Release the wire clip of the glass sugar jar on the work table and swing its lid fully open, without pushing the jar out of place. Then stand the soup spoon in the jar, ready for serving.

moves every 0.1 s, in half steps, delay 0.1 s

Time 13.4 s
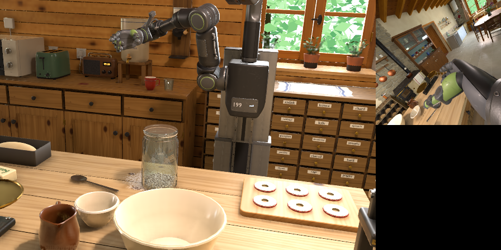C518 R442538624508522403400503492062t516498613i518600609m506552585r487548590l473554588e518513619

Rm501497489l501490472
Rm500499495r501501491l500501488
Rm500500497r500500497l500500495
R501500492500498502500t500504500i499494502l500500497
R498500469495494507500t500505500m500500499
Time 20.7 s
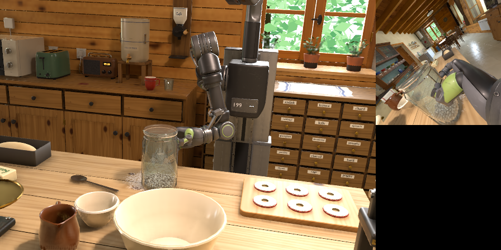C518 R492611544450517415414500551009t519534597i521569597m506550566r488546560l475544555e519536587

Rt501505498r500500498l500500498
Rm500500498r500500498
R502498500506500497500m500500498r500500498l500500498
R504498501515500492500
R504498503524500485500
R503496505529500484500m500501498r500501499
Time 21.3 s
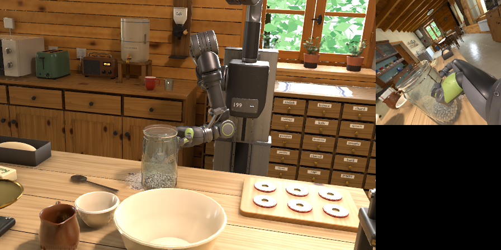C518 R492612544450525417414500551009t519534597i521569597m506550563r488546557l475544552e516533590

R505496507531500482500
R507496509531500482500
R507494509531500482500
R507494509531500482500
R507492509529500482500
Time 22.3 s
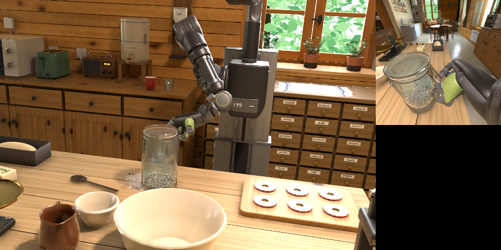C518 R495610549466574442414500551010t519534597i521569597m506551561r488547556l475544552e503524606

R509478509527500484500
R507474509524500485500
R505470507518500490500
R504470503511500495500
R502476500506500499500
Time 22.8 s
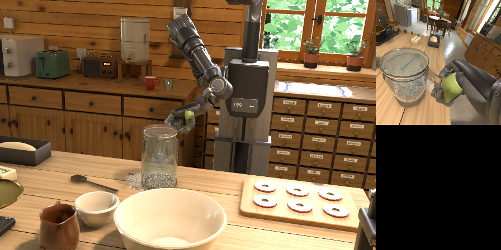C518 R496604552477589461414500551009t519534597i521568597m506551561r488547556l475544552e497524613

hold
R502494500500500500500
hold
hold
hold
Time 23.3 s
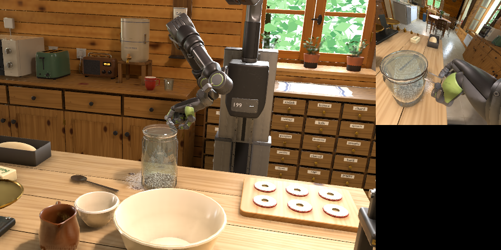C518 R496602552478590462414500551010t519534597i521569598m506551561r488547556l475544552e497523613

R502500498t500503499i500497499
Rt500499500i500499500
Ri500501500
Rt500498501i500502500
Rt500498500i499503500
Rt500495500i499504500m500500502r500500501l500500501
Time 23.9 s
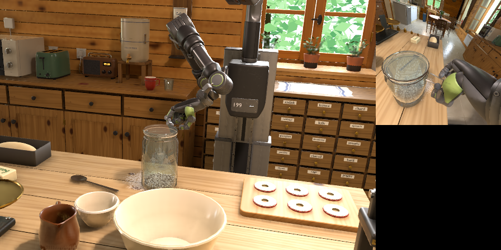C518 R496603552478590462414500551012t518533597i520570598m506551561r488547556l475544552e497523613

Rm500500505r500500504l500500503
Ri500502500r500500503l500499503
Rt500498500m500500505l500500504
Rm500500504r500500502
R497488506t500494500i499505499m500500504l500500502
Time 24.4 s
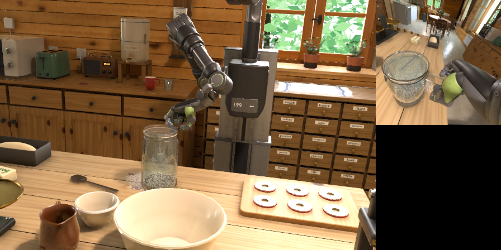C518 R496603552478590462414500551018t518528597i520574598m506550567r488547559l474544556e497523613

R486472512498500502500t500491502i498510501
R467464522493498505500t499488508i498513507m500500502r500500503l500500501
R445472529489496509500t499489507i498509506e445516561
R433484533485496508500t499493505e422540568
R427496532482496510500t499496502e416560569
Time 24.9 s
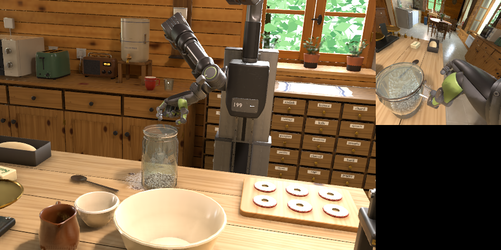C518 R488597556475587457413500549038t517514604i518587604m506550570r488546563l474544558e492524622

R439504520480496511500e432562555
R460512500476494515500e449556531
R476518483470492516500e471540508
R485522474467490518500e485522494
R490520472470492516500e494512485
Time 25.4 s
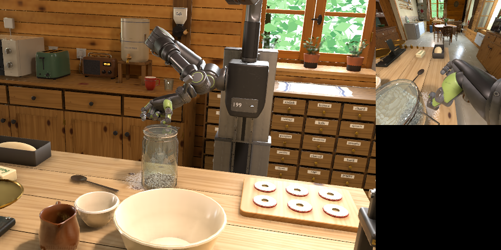C518 R475599556470571436410501543041t517512605i517588604m506550571r488547564l474544558e476538632

R493516477474494513500
R497508479481496509500
R499502480485498508500
R502500484489500507500
hold
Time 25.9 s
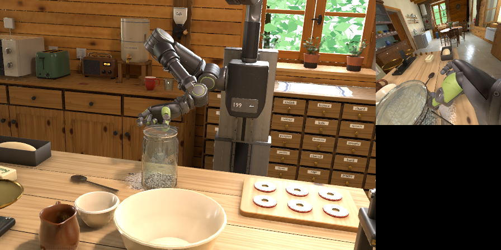C518 R474601550467557425409500541041t517512605i517588604m506550571r488547564l474544558e476539628

R503498496
hold
Rt501499500
R502498500
R500490502
R499482506
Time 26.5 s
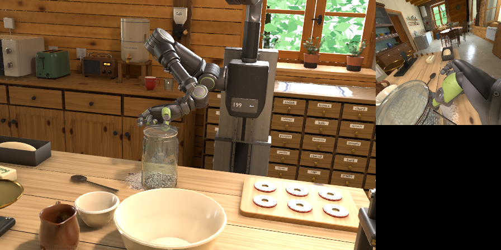C518 R474601550466556424409500540040t516512605i517588604m506550571r488547564l474544558e476539627

R499470504
R498462500
R495448489t502499500
R491438479502500500500e493504521
R486436468504500499500e486518512
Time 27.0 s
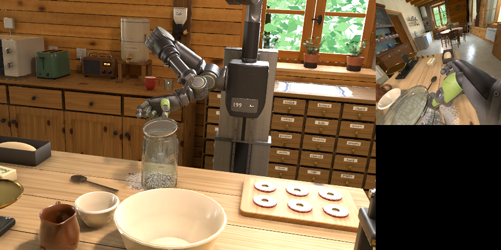C518 R473592549466556424409500540041t517512605i517588604m506550571r488547564l474544558e476537632

R483440459506500497500t501500501e484524498
R481450449509500495500e493516479
R482458441511500495500e505500464
R485468433511500495500
R487476432508500497500
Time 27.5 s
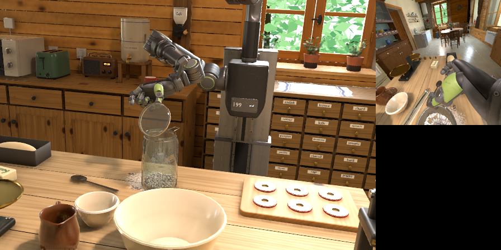C518 R468580538468563429409500541041t518512606i517588604m506550571r488547564l474544558e474540630

R479482432508500497500
R470488437508498497500t500500499
R469494447508498497500t499500499
R474502458506500497500
R484504470
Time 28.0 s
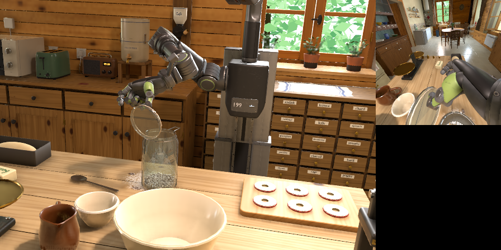C518 R462577522471569434408500540041t517512605i517588604m506550571r488547564l474544558e480537618

R491504479502500498500
R495502491
R498500498
hold
hold
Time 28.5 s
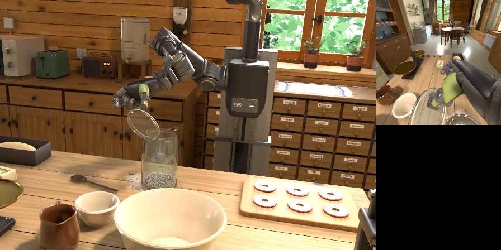C518 R459578518472571435409500540041t517512605i517588604m506550571r488547564l474544558e482537613

R508486515
R512472528498498502500t501500501
R494464517489492507500
R470466496480484513500
R453470477475478517500t500501500
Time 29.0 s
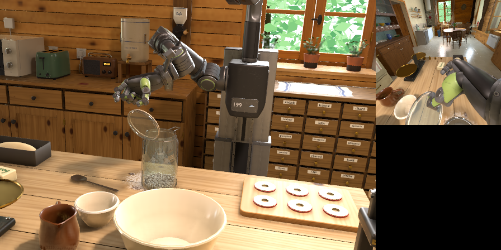C518 R459573521472567431407499537041t517511606i517588604m506550571r488547564l474544558e480536618

R448470467473474516500
R453470463475474517500
R461470460479472519500
R471470460481470522500
R477476460483470522500
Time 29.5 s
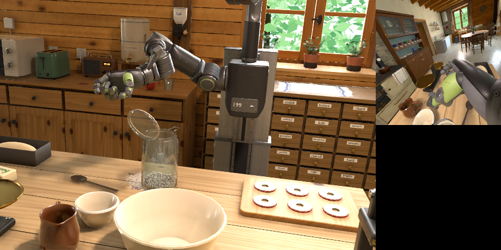C518 R447565512481548414402490516040t517512606i517588604m506550571r488547564l474544558e475541624

R483482463485468520500
R489488466491466521500
R494492469495466522500
R498500471499466522500
R502512474503466521500
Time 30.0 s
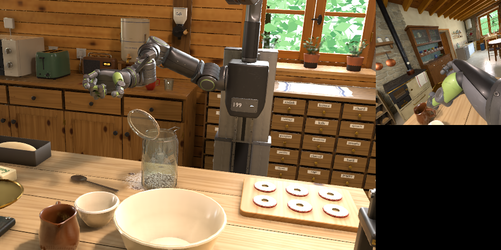C518 R444562503499539408404473490040t517512606i517588604m506550571r488547564l474544558e473546625

R505520478505466521500t501502497i501497497
R506528485509468519500t501504494i501495494
R508534489513468520500t501507492i502494494
R507540495518470519500t501511495i502491497
R506550499522472519500t500511497i501490499
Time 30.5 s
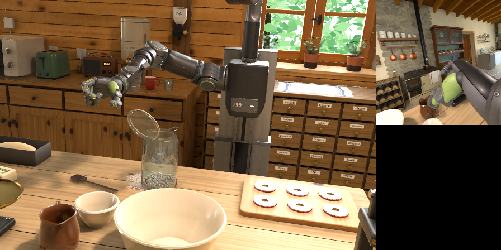C518 R445569498518547414417460461031t518518599i519581598m506550571r488547564l474544558e471549624

R503556506524474515500t500504500i500498500
R501560510526476516500t500502498i500497499m500500499r500500499l500500499
R498564518528476514500t500500499i500497500m500499500r500499500l500500501
R495568522530478514500t500502500l500500501
R492570527533480513500t500503500m500500501r500500501
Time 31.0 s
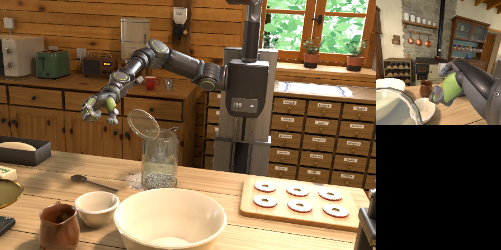C518 R445585501527568432434461435020t519526597i520573597m506550570r488546563l474544558e472549621

R490570531535484511500t500501500i500499500
R487570539537486511500t500503499i500496499m500500499r500501499l500500499
R484568542537486511500t500499500i500499500m500500499r500500499
R481568550537488511500t500502499i500498499
R479566552539492509500t500501500i500502500m500500501r500500501
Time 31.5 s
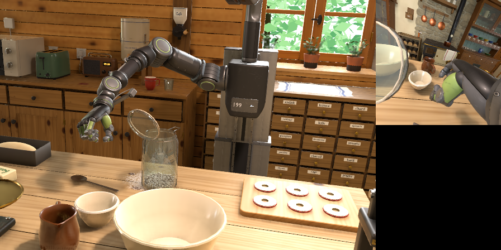C518 R441604510527587459448478418016t519528597i520570597m506550570r488546563l474544558e475546616

R479564552539494508500l500500501
R481564548537494507500t500500501
R485566538527496506500
R490566525514498504500
R496562514
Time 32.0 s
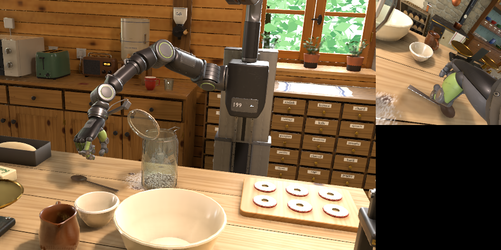C518 R436621522523596487452500412015t519529597i520572597m506550571r488546564l474544558e478547610

R499550506
R502530502
hold
hold
hold
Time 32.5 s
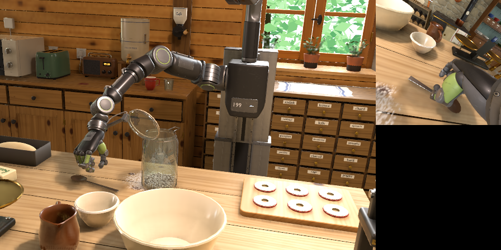C518 R435630523523597488453500412015t519529597i520572597m506550571r488546564l474544558e476553609

hold
hold
R504496501
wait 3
R508514499
R515532496
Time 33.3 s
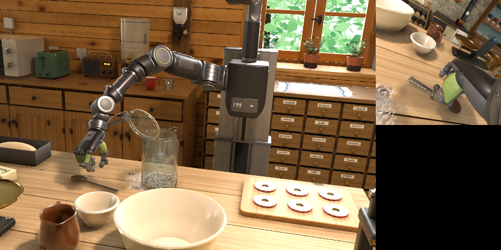C518 R436631523523597487453500412015t519529597i520572597m506550571r488546564l474544558e476553609

R519546495
R519548493
R515540496
R510528497
R504518501
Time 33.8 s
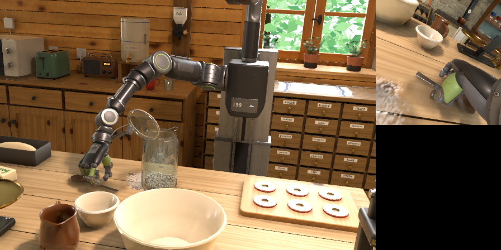C518 R439641521523597488453500412015t519529597i520572597m506550571r488546564l474544558e476558606

R502516500
R502510502
hold
hold
hold
R502498500
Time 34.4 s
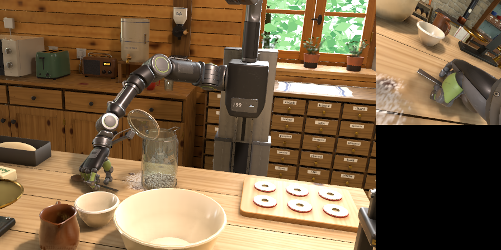C518 R440644521523597488453500412015t519529597i520572597m506550571r488546564l474544558e475560606

hold
R502500500
hold
R502500502t500505500i500496500
R502500502
Ri501496500
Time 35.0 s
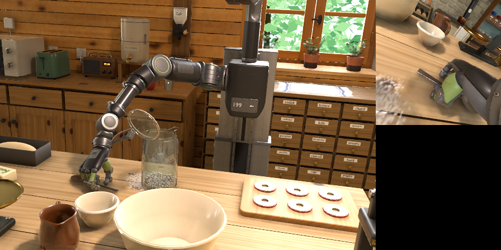C518 R439644521523597488453500412014t519530597i520571597m506550571r488546564l474544558e475561606

Ri501495500
Rt500501500
Rt500501500i501495499
Rt500502500i501495499
Rt499503500i500495499
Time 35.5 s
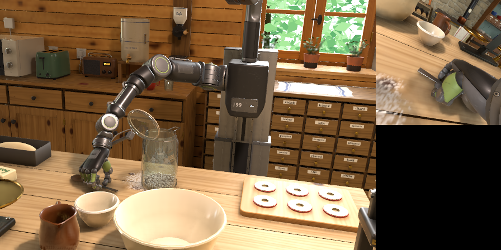C518 R439645521523597488453500412005t519535598i522563597m506550571r488546564l474544558e475561606

Rt500503500i500495499
Rt500500498i500499499m500500499r500500499l500500499
R504500501t501503497i501497498m500500497r500500497l500500498
hold
R502500500t501505498i501496498m500500497l501500498
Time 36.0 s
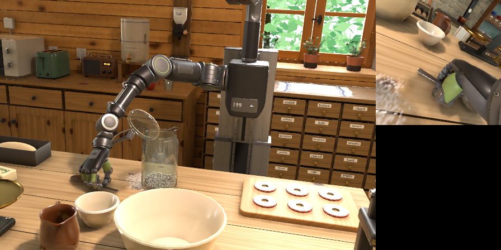C518 R439645521523597488453500412004t518535597i522561596m507550569r488547562l474544557e475561606

R502502502m500500497r500500498l501500498
Rr500500498
Rt500504498m500500497r500500498l500500498
hold
Rm500500498r500500498l500500498
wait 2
R504500513502488500500
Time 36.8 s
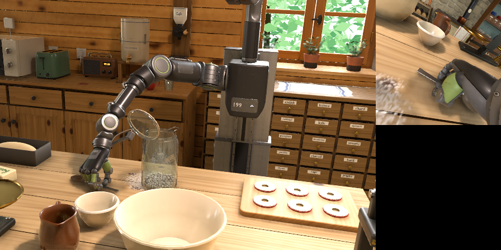C518 R439645521523597487453500412004t519535597i522561596m507550564r488547558l475544553e475561606

R505498523502476500500m500500499r500501499l500501499
R504498531500466500500
R503498533500464500500
R503498535500464500500
R503498533500466500500
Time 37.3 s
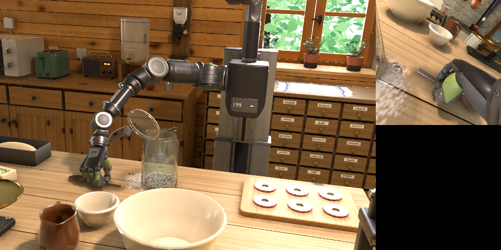C518 R440645527525597494474501404004t518535597i522561596m507550563r488547557l475545552e473563610

R502498531500468500500
R500498526500474500500
R502498516500484500500
hold
hold
